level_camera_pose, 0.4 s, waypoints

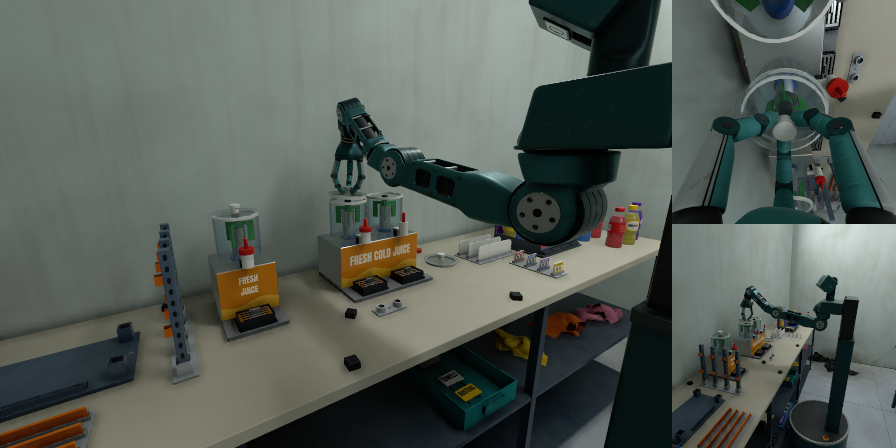R 34 138 1015, -7 100 -3, -11 -4 -99, 19, tips 0 -17 152, 15 9 152, -17 10 151. Base. Camera 452, -1 24 97, 100 4 0
R509535504493600497489496401019t500500500i500500500m500500500 B500500500

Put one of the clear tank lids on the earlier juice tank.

R509538503493600497489496401005t499509496i490495496m512490493
